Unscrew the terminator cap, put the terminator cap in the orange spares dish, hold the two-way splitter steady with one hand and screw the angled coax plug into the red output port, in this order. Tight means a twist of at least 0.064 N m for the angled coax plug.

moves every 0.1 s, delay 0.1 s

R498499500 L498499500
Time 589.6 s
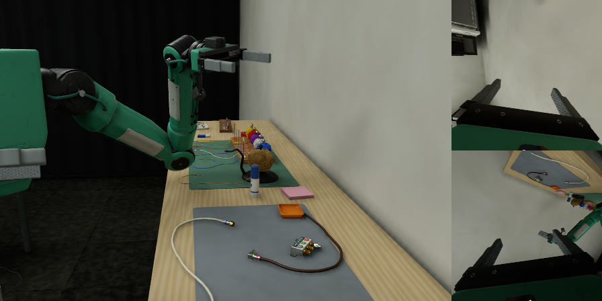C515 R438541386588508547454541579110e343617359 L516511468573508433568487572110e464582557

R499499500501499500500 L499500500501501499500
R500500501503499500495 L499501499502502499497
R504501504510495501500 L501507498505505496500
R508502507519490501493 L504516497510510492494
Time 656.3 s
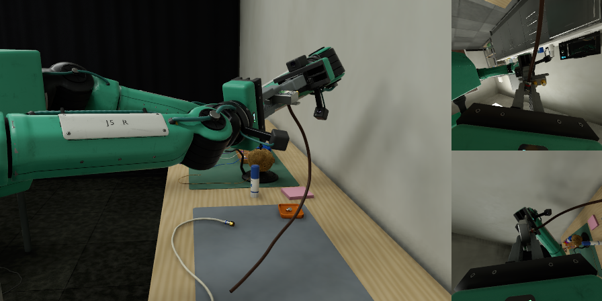C515 R524525439557482580512598514016e411525349 L527524440442517420568455441011e493557535

L498499500470508458500
L498499500470508458500
L499499500471508458500
L499499500471508458500
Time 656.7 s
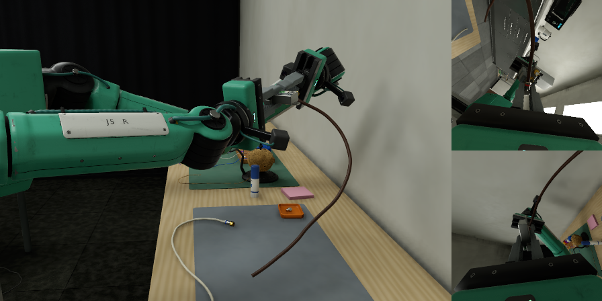C515 R524525439557482580511598514016e411525349 L527524440442517420516406469011e493563529

L498499500473508461500e501511482
L498499500483505475500
hold
hold
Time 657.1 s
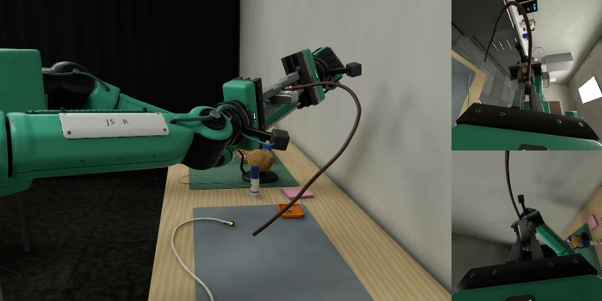C515 R524525439557482580511598514016e411525349 L527524440442517420463407507011e493568523

L499499500500500500500
hold
L498499500500500500510
L498499500500500500506
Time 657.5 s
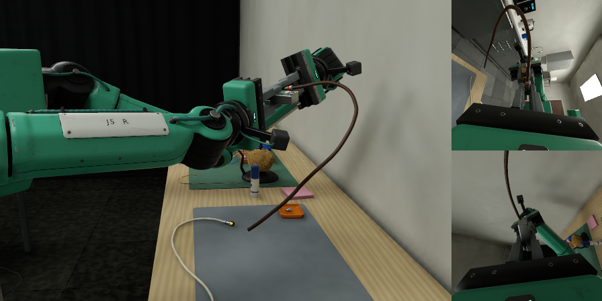C515 R525525439558482580511598514016e411525349 L527524440442516420463407508011e493568522

hold
L498498500500500499497
hold
hold
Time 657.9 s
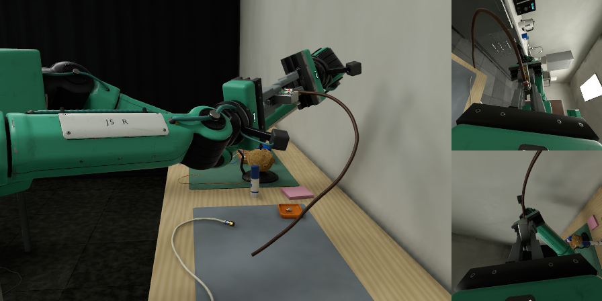C515 R524525439558482580512598514016e411525349 L527524440442517420463407508015e493568523

L499499500502499502500
L499498501512496517500
L500498502524493534500
L500498502530492542503
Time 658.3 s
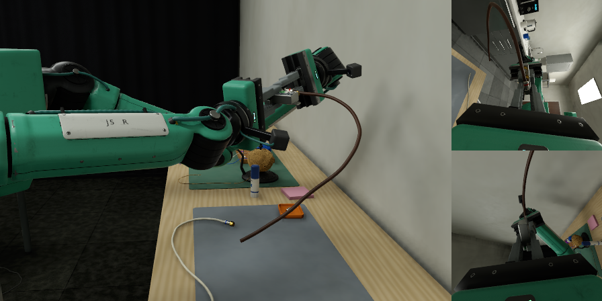C515 R524525439558482580511598514016e411525349 L527524440442517420480402494015e493566526

L499498502531491544500
L499498501531490545500
L499498500531491544500e500482516
L498498500531491544500
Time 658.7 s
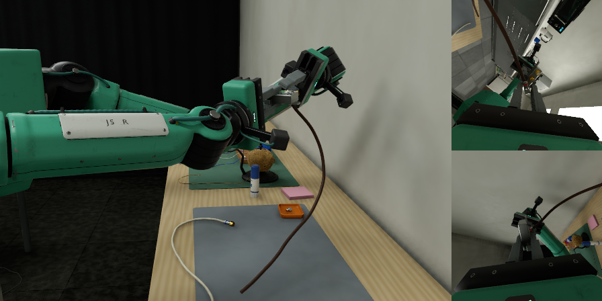C515 R524525439557482580512598514016e411525349 L527524441442517420545425452018e493558534

L498498500532491544500
L498499499531491544500
L498499498530491542482
L497499498519494527500
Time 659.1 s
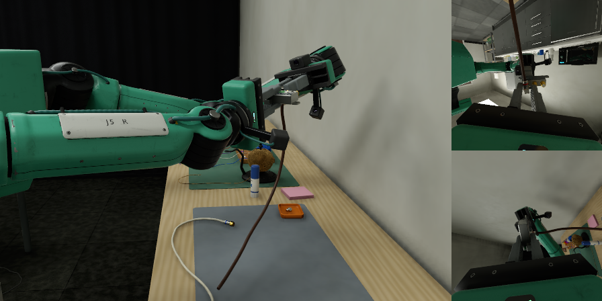C515 R524525439557482580511598514016e411525349 L527524441442517420579487440018e493553538

L497499499507498510500
hold
L498499499498500498500
L498499499488503483500
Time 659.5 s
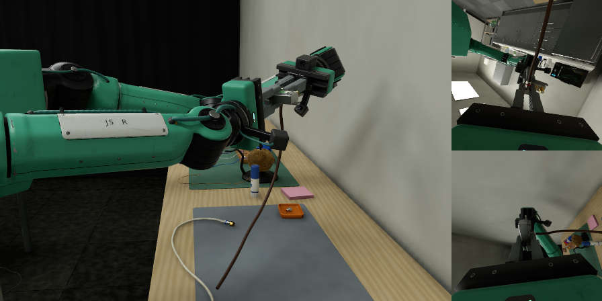C515 R524525439558482580511598514016e411525348 L527524441442517420581518445011e493551539

L498498500476507465500
L498499499470509457500e502514487
L498499499468509455500
L498499499468509455500
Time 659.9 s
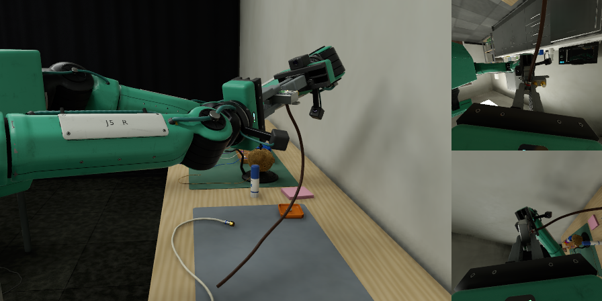C515 R524525439557481580512598515016e411525349 L527524441442517420572466440011e493555536

L498499499468509455500
L498499499468509456500
L498499499468509455500e501516482
L498499499468509455500
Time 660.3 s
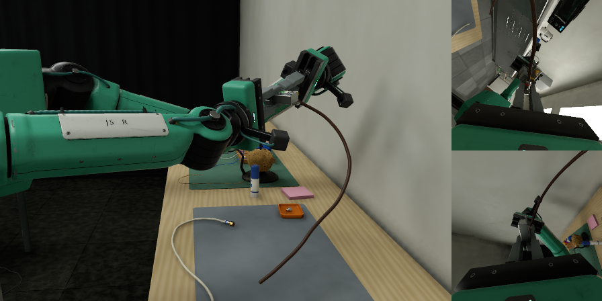C515 R524525439557482580511598514016e411525349 L527524441442517420513405470011e493564528

L498499500469508457500
L498499499480505472500
hold
L498499500499500498500
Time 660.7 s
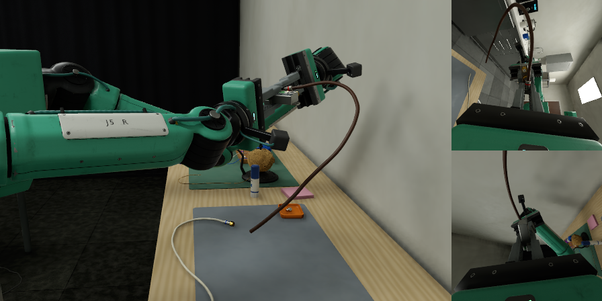C515 R524525439557482580511598514016e411525349 L527524441442517420463407507011e493568523

hold
L498499500500500500510
L498499499500500500506
hold
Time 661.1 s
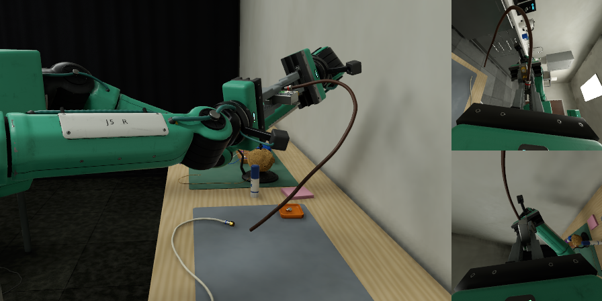C515 R524525439557482580511598514016e411525349 L527524441442517420463407507015e493568523

hold
L498498500501500500500
L498498500510497513500
L499498501522494531500
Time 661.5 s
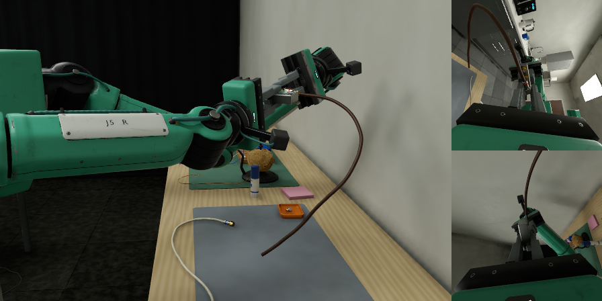C515 R524525439557481580512598514016e411525349 L527524440442517420466406505017e493567524

L499498502529492541500
L499498501531491544500
L499498500531490544500e499483518
L499498500531490545500
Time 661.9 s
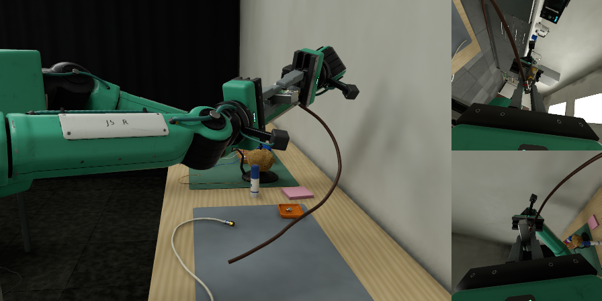C515 R524525439557482580512598514016e411525349 L527524441442517420518407467017e493563529

L498498501531491544500
L498499500531491544500
L498499499531491544500
L497499498531491543483
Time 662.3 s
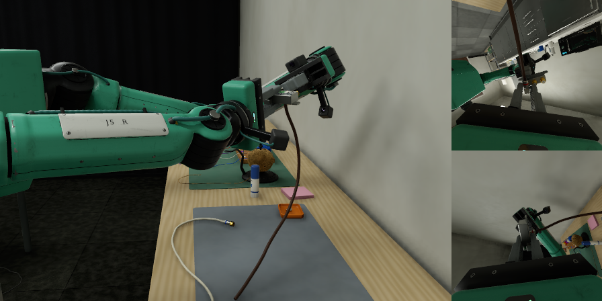C515 R524525439557482580511598514016e411525349 L527524441442517420571463440017e493555536

L497499499522494531500
L498499499509497513500
hold
L498499499500500499500
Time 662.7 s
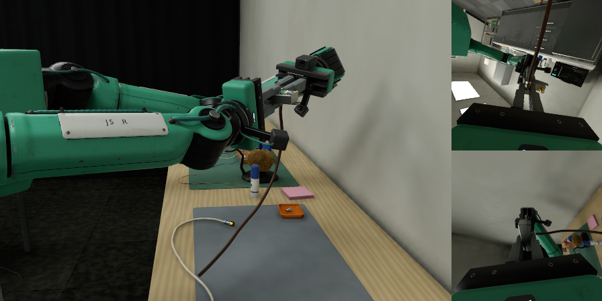C515 R524525439557482580511598514016e411525349 L527524441442517420581518445010e493551539

L498499499490503486500
L498499499477506468500e501510492
L498499499470508458500
L498499500469509455500
